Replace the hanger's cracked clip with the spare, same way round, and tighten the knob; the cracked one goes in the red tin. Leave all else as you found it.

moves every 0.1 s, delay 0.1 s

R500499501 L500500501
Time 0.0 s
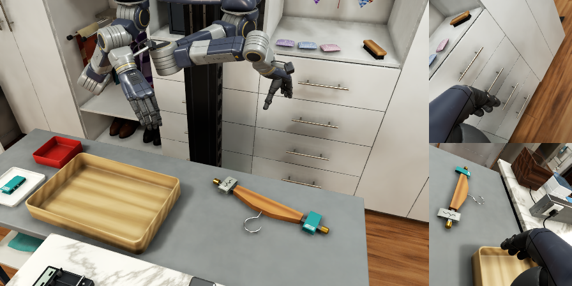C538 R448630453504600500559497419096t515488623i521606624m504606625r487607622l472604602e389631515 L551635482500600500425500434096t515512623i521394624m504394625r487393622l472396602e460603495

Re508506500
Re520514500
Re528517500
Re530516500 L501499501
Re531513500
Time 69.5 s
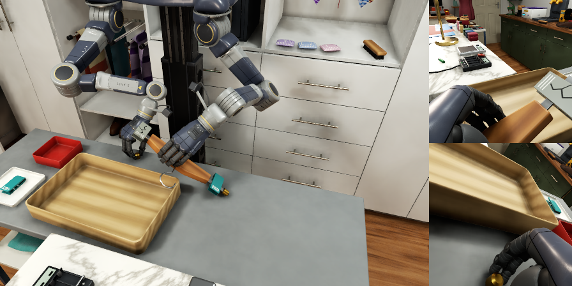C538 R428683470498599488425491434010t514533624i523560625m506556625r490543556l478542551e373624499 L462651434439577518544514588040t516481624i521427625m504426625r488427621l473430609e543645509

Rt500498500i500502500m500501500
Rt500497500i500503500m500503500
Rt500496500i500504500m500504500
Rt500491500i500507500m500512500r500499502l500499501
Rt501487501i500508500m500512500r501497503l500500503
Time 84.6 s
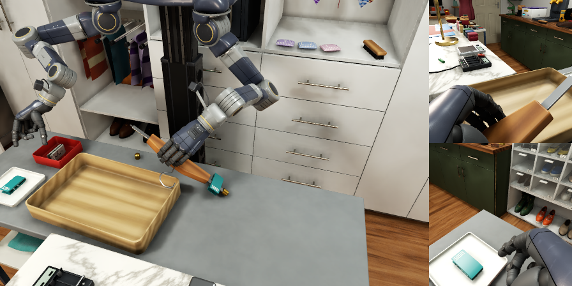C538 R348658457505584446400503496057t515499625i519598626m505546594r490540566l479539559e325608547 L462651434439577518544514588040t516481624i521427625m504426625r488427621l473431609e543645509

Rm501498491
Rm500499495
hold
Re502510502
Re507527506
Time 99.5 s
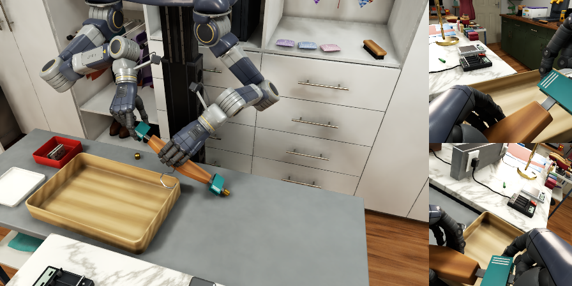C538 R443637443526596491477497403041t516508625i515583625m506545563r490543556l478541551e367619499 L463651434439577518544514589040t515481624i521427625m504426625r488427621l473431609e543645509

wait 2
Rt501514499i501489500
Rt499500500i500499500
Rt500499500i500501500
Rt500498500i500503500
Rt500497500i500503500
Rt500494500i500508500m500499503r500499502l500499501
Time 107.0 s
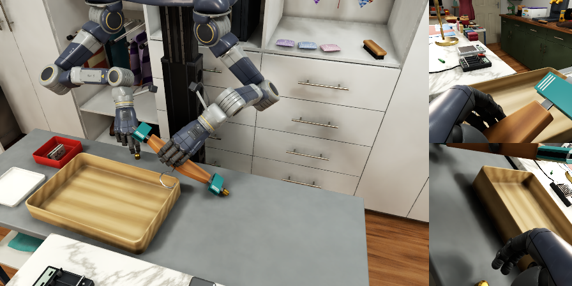C538 R429673469500600500520500402030t515525624i523569625m506570625r490540566l479539560e350635523 L462651434439577518544514588040t516481624i522427625m505426625r488427622l472431609e543645509

hold
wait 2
R500504502
R500510502 Li498520495l501501500
R499515501
R499518501
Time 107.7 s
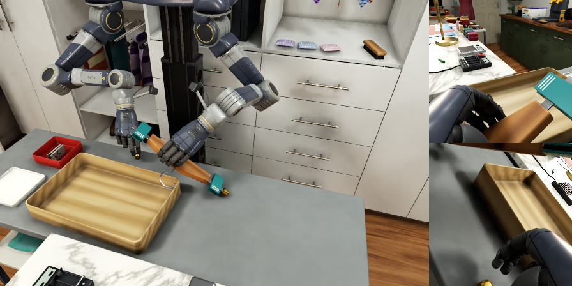C538 R429675469500600500520500402032t515523624i523570625m506570625r490540566l478539560e351636524 L462651434439577518544514588040t516481624i521427625m505426625r488427622l472431609e543645509

R499516501
R500512501
R500506501
hold
hold
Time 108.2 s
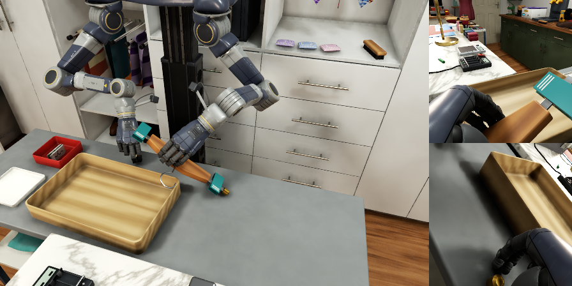C538 R429683469500600500520500402032t515523624i523570625m506570625r490540566l478539560e351639527 L462651434439577518544514588040t516481624i520427625m504426625r488427622l473431609e543645509

Rt500504500i500496500m500496500
Rt500505500i500495500m500495500
Rt500505500i500495500m500495500
Rt500504500i500495500m500495500
Rt500504500i500495500m500495500
Ri500495500m500495500
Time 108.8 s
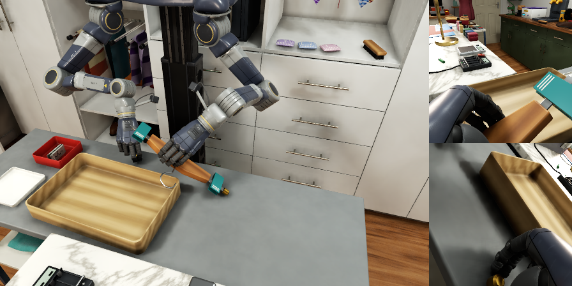C538 R429683469500600500520500402020t515529624i523564625m506565625r490540566l478539560e351639528 L462651434439577518544514588040t516481624i520427625m504426625r488427622l473431609e543645509

Rt500504500i500495500m500495500
Rt500504500i500495500m500495500
Rt500499500i500494500m500500499
Rt500504499i500498499m500498499r500500499l501500499
Rt501509497i499498498m500496498r500500498l501500498
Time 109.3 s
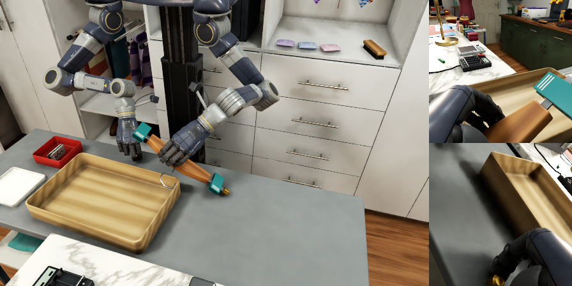C538 R429682469500600500520500402013t515530625i524558626m506559626r490540566l478539560e351639527 L462651434439577518544514588040t516481624i520427625m504426625r488427622l473431609e543645509

Rt501511497r500500497l501500497
Ri499497499r500500497e498495497
Rt501508498r500500497l501500497e493484489
Rr499500497e491474481
Rr499500497l500500498e491470478
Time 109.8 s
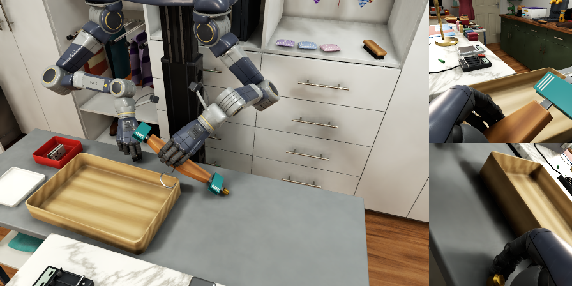C538 R429683469500600500520500402011t515532624i523558625m507559625r491540563l479539557e350636525 L462651434439577518544514588040t516481624i520427625m504426625r488427622l473431609e543645509

Rt500507498r500500497l500500498e493468478
Re496467478
Rr500501497l500501498e498468480
Re501467480
R499498501e503467482
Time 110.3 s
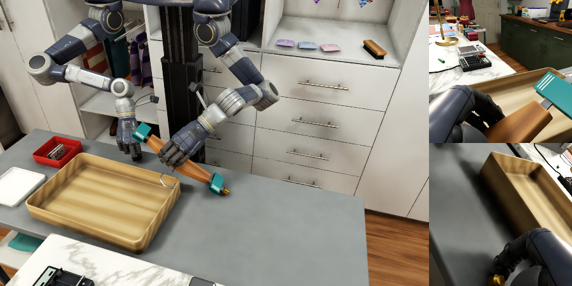C538 R429683469500600500520500402011t515532624i523558625m507559625r490540559l479539554e347619514 L462651434439577518544514588040t516481624i520427625m504426625r488427622l473431609e543645509

R498493501r500501499l500501499e500474489
R496486502
R494476503499499500500
R491468503498497500500r499501499l500501499e488478506 Lt501461486i501521494r500506498l499501500
R492469502496492500500e486473508
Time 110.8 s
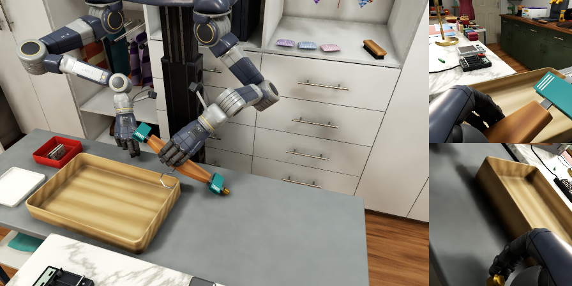C538 R427676469500600499520499402011t515532624i523558625m507559625r490542557l478541552e346606509 L462651434439577518544514588040t516481624i520427625m504426625r488427622l473431609e543645509

R494475499493487501500
R496482498492484501500 Lt501460486i499520495l500499500
R497487498492483501500
R498489498491483501500
R498489498491484501500 Lr501505499l501501500
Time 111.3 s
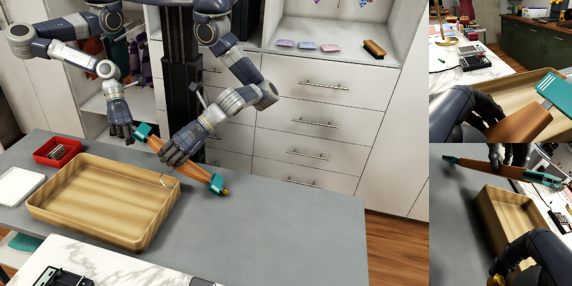C538 R424664468500599487543488411011t515532624i523558625m507559625r490542556l478542551e338594515 L462651434439577518544514588040t516481624i521427625m504426625r487427621l472430609e543645509

R498489497491484501500
R498489497491484501500
R497489498491484501500e494479510
R497489498492484501500e496479509
R497489497492484501500e496481509
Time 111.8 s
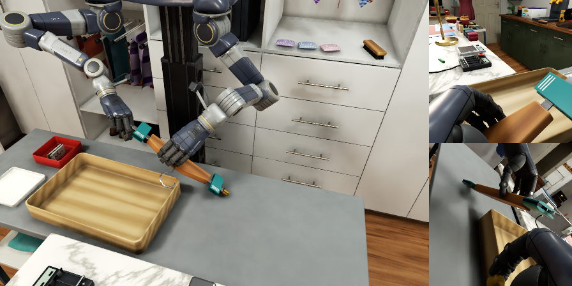C538 R423658466505596471569476432011t515532624i523558625m507559625r490542556l478542551e333586522 L462651434439577518544514588040t515481624i521427625m504426625r488427621l473430609e543645509

R498489497491483501500
R497489497491483501500
R497490497492484501500t501508498i499496498m499495498r500501500
R498489497492484500500t501509498i499495498
R498489497491484500500t501507498i500496499
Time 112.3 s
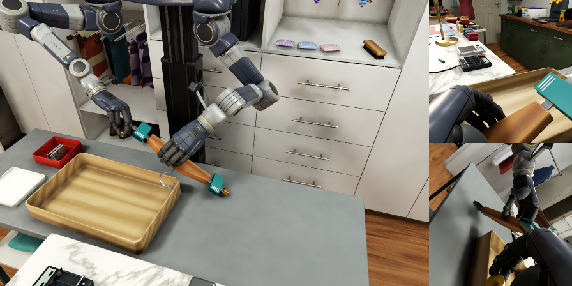C538 R422652463513590459587469461011t515532624i523558625m506559625r490542556l478542551e332576526 L462651434439577518544514588040t515481624i521427625m504426625r488427621l473430609e543645509

R497490497491484501500m500496498
R497490498492483501500
R498489497492483501500t500507498
R498489497491484501500e500500500
R498489497491484501500
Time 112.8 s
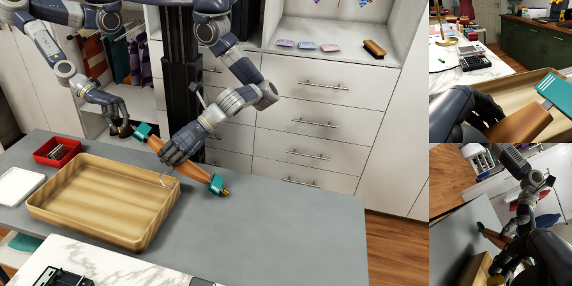C538 R421646460527583451594467496011t515532624i524558625m506559625r490543556l478542551e333571527 L462651434439577518544514588040t515481624i521427625m504426625r488427621l473430609e543645509

R497490497491484501500
R497490496491483501500
R497489496492483501500
R497489496492484501500
R498489496491484501500
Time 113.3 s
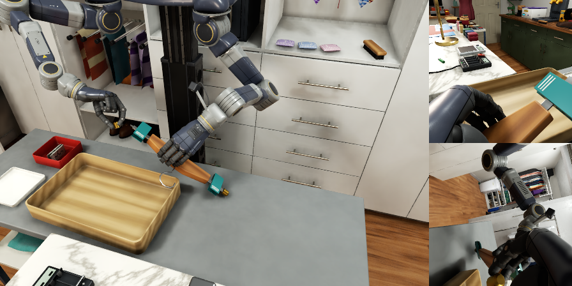C538 R420640457541575448591471531011t515532624i524558625m506559625r490543556l478542551e334571526 L462651434439577518544514588040t515481624i521427625m504426625r488427621l473430609e543645509

R498490496491484501500 Lt502460486l499502500
R497490496492484501500
R497489496492484501500
R497489496491484501500 Ll500499500
R498489496491484501500
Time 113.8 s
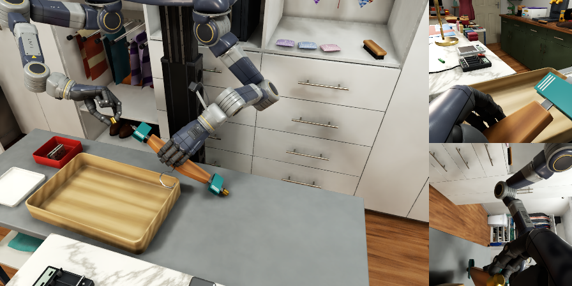C538 R419635455554568451578480559011t515532624i524558625m506559625r490543556l478542551e336573521 L462651434439577518544514588040t515481624i521427625m504426625r488427621l472431609e543645510

R498489495491484501500
R498489495491483501500 Ll501501500
R498489495492483501500
R498489495492484501500e515498484
R498490496491484502500t501508498i498495498m500497499r500500499
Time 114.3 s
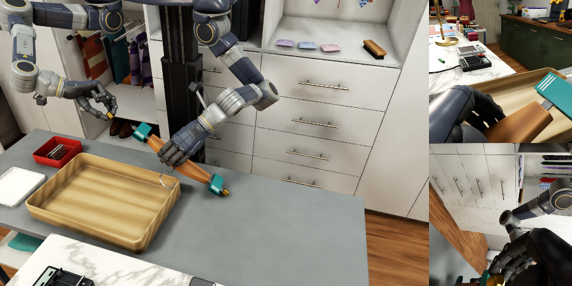C538 R418628452569561461553494585011t515532624i524558625m506559625r490543556l478542551e341574514 L462651434439577518544514588040t515481624i521427625m504426625r488427621l472430609e543645510

R498490496491484502500
R500490495491484501500
R507496493492485501500
R515503491493487501500
R521509492496492501500
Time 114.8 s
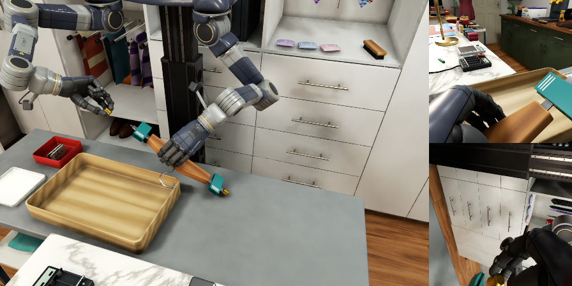C538 R419624449577557474525511596011t515532624i523558625m506559625r490543556l478542551e350574505 L462651434439577518544514588040t515481624i521427625m504426625r488427621l472430609e543645510

R524514494
R520514496499500500500
R514510498
R507504500
hold
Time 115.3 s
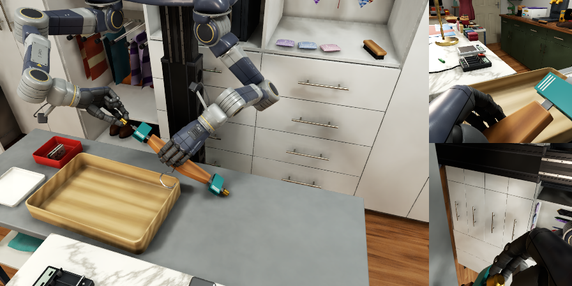C538 R430630445579557477518514597011t515532624i523558625m506559625r490543556l478542551e359579498 L463651434439577518544514588040t515481624i521427625m504426625r488427621l472430609e543645510

hold
hold
R500500501501498499500
R501500501501497497500
R503501501501497496500
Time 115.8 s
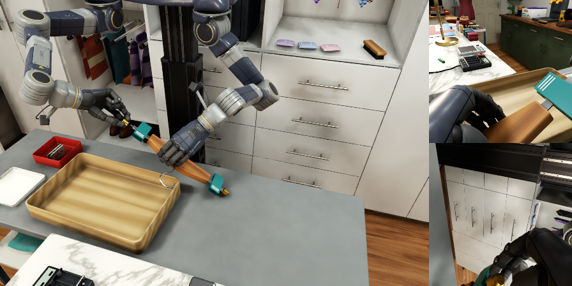C538 R431630445580556479516513598011t515532624i523558625m506559625r490543556l478542551e360579498 L462651434439577518544514588040t515481624i521427625m504426625r488427621l472430609e543645510

R503500501502497497500
Rt500507498r500500501
R500499502500499499500
hold
hold
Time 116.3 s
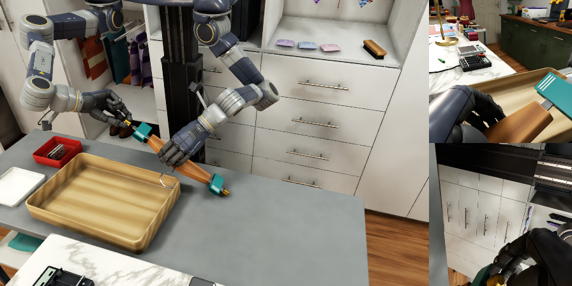C538 R432631445583553483513511599011t515532624i523558625m506559625r490543556l478542551e362582496 L463651434439577518544514588040t515481624i521427625m504426625r488427621l472430609e543645510

R500500502
R501500501
R503501501
R504502501
R503502501
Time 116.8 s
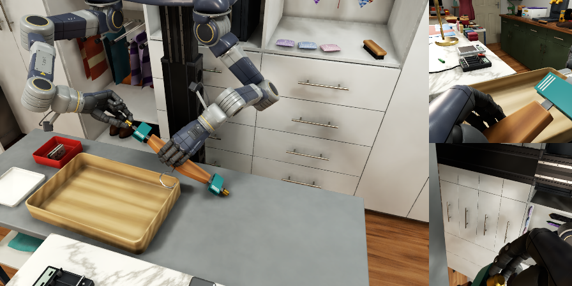C538 R433631444583553483513511599011t515532624i523558625m506559625r490543557l478542551e363583495 L462651434439577518544514588040t515481624i521427625m504426625r488427621l472430609e543645510

R502501501
hold
R500500501
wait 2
R500499502499502502500
R501499503498503503500
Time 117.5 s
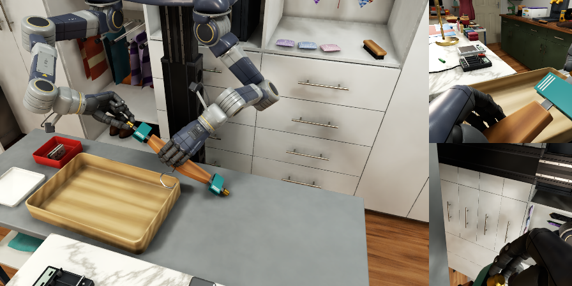C538 R434632444583553483513511599011t515532624i523558625m506559625r490543557l478542551e364583495 L463651434439577518544514588040t515481624i521427625m504426625r488427621l472430609e543645510

R501499503498503503500 Lt503460486m500512497r500505499l499501500
R500499502500504503500
R500500502508509500500t501509498r500500499e497501501
R500500501518514496500t501508498
R500500501530522491500
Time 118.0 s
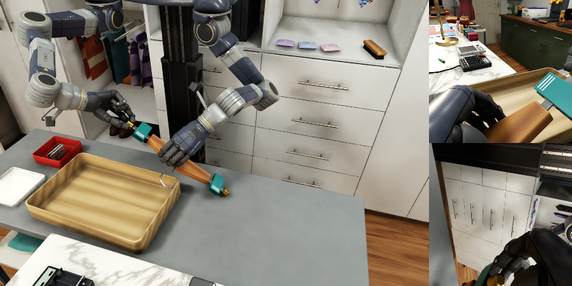C538 R434632444579557478519512597011t515532624i523558625m506559625r490543557l478542551e361581497 L463651434439577518544514588040t515481624i521427625m504426625r488427622l471430609e543645510

R500500501538528488500t502509498e483524508 Le501499498
R500500502541530488500t502510497i499495498m500496498 Ll501500500
R500499502542531488500t502511497
R500499502542531487500m500496499
R500499502542531487500e472515525
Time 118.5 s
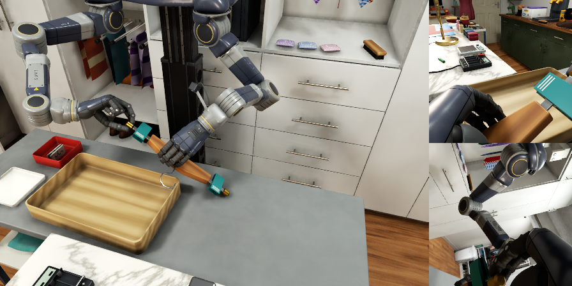C538 R434632444578558477559442557010t514533624i523557625m506559625r490543556l478542551e350592503 L463651434439577518544514588040t515481624i521427625m504426625r488427622l472430609e544645509

R500500501542531487500 Ll500502500
R500500501542531488500t502510498
R500500501542531488500t502511497e480506526
R501500501541531488500 Ll501500500
R501500501538529489500
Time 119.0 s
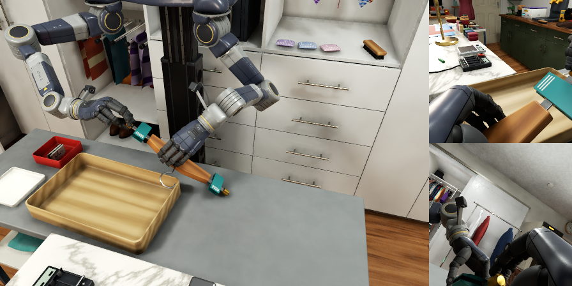C538 R434632444579557478546420461010t514533624i523557625m506559625r490543556l478542551e336597519 L462651434439577518544514588040t516481624i521427625m504426625r488427622l472431609e544645509

R501500501536526490500
R501501501534524491500
R501501501533523491500e512554513 Ll499502500
R500500501533524491500e515533498
R500499499535527491500e517516483
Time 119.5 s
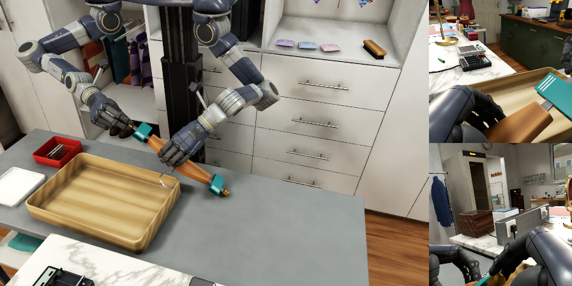C538 R434632445580556478498466406010t514533624i523557625m506559625r490543556l478542551e334618531 L462651434439577518545514588040t515481624i521427625m504426625r488427622l472430609e544645509

R501499499538529490500e520504471 Lt504460486l501500500
R501500499541530489500
R501500499542531488500e524484459
R501499500542531488500 Ll500502500
R501499500542530489500e525476464
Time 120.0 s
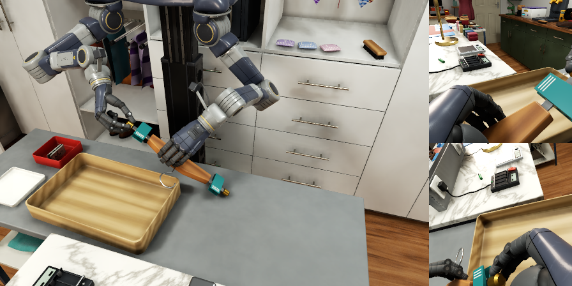C538 R434632444579556476449541424010t514533624i523558625m506559625r490543556l478542551e345619516 L462651434439577518545514588040t515481624i521427625m504426625r488427622l472430609e544645509

R501499500542530488500e525476469
R501498499542531488500
R501498500543531488500t503510497i499494498m500495498e526491479 Lm500512496l500500499
R501499500542530488500
R501499500534524490500
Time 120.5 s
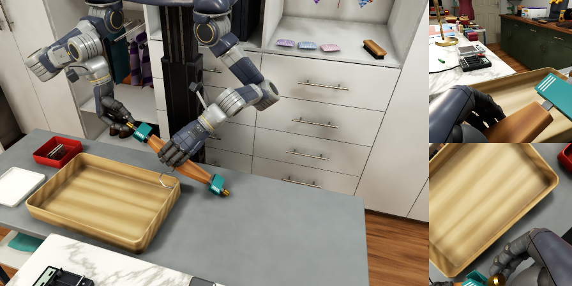C538 R434632444578558476444582514010t514533624i523558625m506559625r490543556l478542551e358610501 L463651434439577518545515588040t515481624i521427625m504426625r488427622l472430609e544645509

R501499501524517492500 Ll500502500
R500499502513510496500
hold
R500499501t502509497i499495498m500496498
Rt502507498i499496499m500497499 Ll500500501
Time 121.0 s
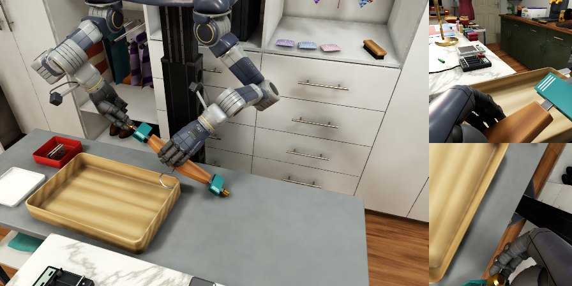C538 R434632444578558477464572559010t515533624i524558625m506559625r490543556l478542551e364610498 L463651434439577518545515588040t515481624i521427625m504426625r488427622l472431609e544645509

Rt502506499i499497499
R500500501498499500500t501502500i500499500m500499500
R500500501497498500500t500499500i500501500m500501500
R500500501496497501500t500498500i500502500m500502500
R500499501494496502500t500497500i500503500m500503500
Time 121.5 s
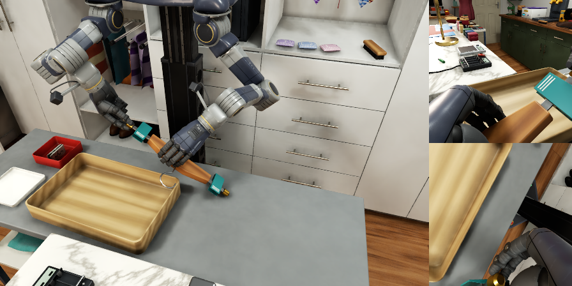C538 R434632444579557477462574555013t516531624i524559625m506560625r490543556l478542551e363610498 L463651434439577518544514588040t515481624i521427625m504426625r488427622l472430610e544645509

R499499502488492503500t500496500i500504500m500504500e492496503
R498499502480486505500t500496500i500507500m500507500r500498503l500499501
R498499502470479509500r500498506l501498505
R499500502463473511500m500503500r500498506l500498504
R499499502460470512500r500500503l501498504e477505517
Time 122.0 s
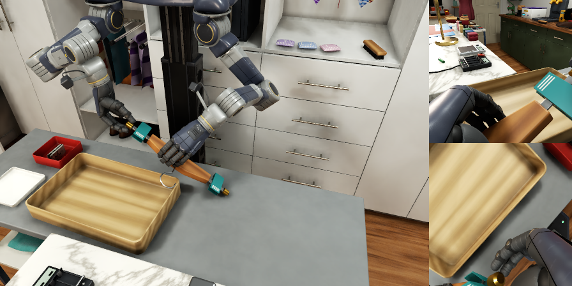C538 R434632444578557476444582511025t515527624i524567625m506567625r490541560l478540554e359609500 L462651434439577518544514588040t516481624i521427626m504426625r488427622l472430610e544645509

R499499501458470512500r500500502l501499504
R499499501458470511500r500500502l501500504e474513527
R499499502459470511500r500499503
R499499502459471512500r500500502e476518535
R499499502458471512500r500500502
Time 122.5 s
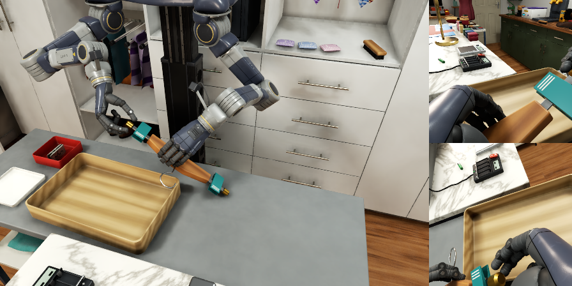C538 R434632444579557477449540424026t515526624i524567625m506567625r490540565l479539559e345616513 L462651434439577518544514588040t516481624i521427626m504426625r488427622l472430610e544645509

R500500502458470512500e480513537
R500500501459470511500
R499500500461472511500
R498499499462474510500
R498499499462473510500
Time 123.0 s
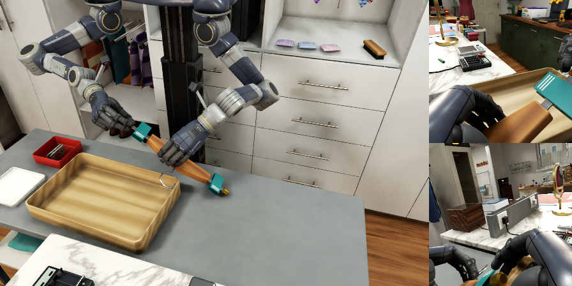C538 R435632445579557477500463407026t515526624i524567625m506567625r490540566l479539559e334617530 L462651434439577518544514588040t516481624i521427626m504426625r488427622l472430610e544645509

R498498500461472510500
R500498501460471511500
R501499502460470511500
R501498502459469511500
R501498503459469512500
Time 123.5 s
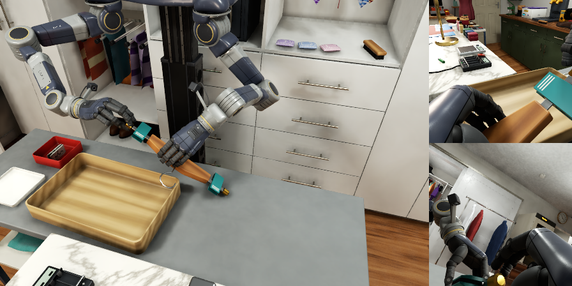C538 R434632444579557477551419471026t515526624i524567625m506567625r490540566l479539559e335599520 L462651434439577518544514588040t516481624i521427626m504426625r488427622l472430610e544645509

R501499503459470512500
R500499502459470511500
R500498502459469511500
R501498502459469512500 Lt502461486l501500499
R501499502459470512500e530478477
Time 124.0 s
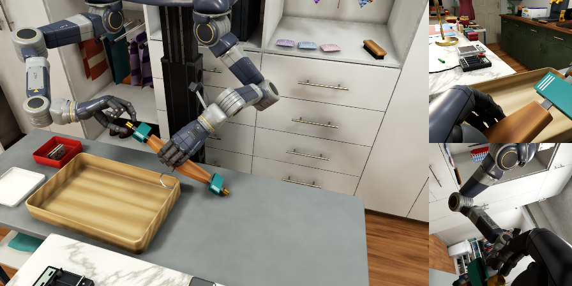C538 R434632444579557477557448564026t515526624i524567625m506567625r490540566l479539559e349595504 L462651434439577518544514588040t516481624i521427626m504426625r488427622l472430610e544645509

R501498502459470512500
R500498502464473511500 Ll500502500
R500498502472479508500
R499499502482487505500
hold
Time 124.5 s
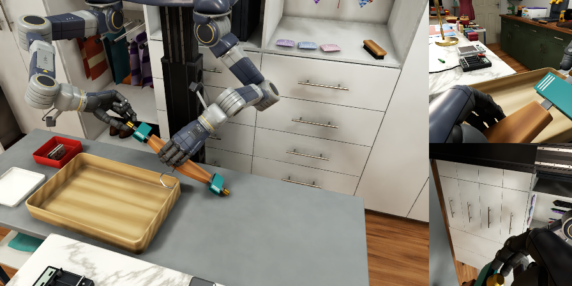C538 R434632444579557477519512597026t515526624i524567625m506567625r490540566l479539559e360583497 L463651434439577518544514588040t516481624i521427626m504426625r488427622l472431609e544645509

hold
R500500501500500500500 Ll501500500
hold
hold
R499499502 Ll500502500
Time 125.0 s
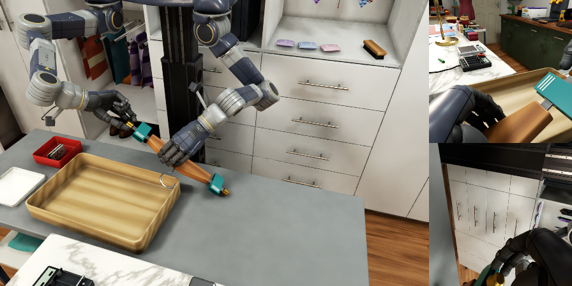C538 R434632444579558477517515597026t515526624i524567625m506567625r490540566l479539559e361582497 L463651434439577518544514588040t516481624i521427626m504426625r488427622l473430609e544645509

Rt500504500i500496500m500495500
R498499502t500505500i500495500
R497499503i500495500m500495500
Rt500504500i500495500m500495500 Ll500500499
Rt499500500i500497500m500498500
Rt500504499m500498499
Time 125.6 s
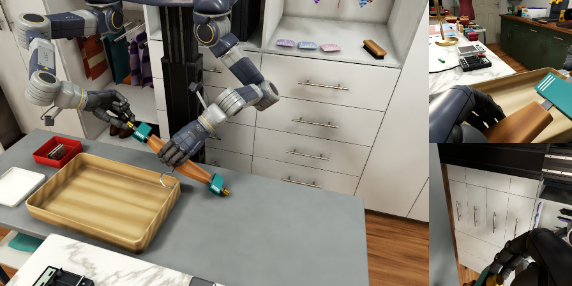C538 R434632444579558477517515597016t515531625i524562625m506561626r490540566l479539559e360582497 L462651434439577518545514588040t515481624i521427625m504426625r488427622l473431609e544645509

R499500501501501499500t501511497i499497499m500497498r500500497l500500498
R499500501508506497500t502517494i499494497m499494496 Ll500502500
R499499502517512495500t501515495m499493497r500500497l501500497
R499499502528520492500t501515495i499492497m499491497r500500497
R499499502536526490500m500492497r500500497l501501498e485522507
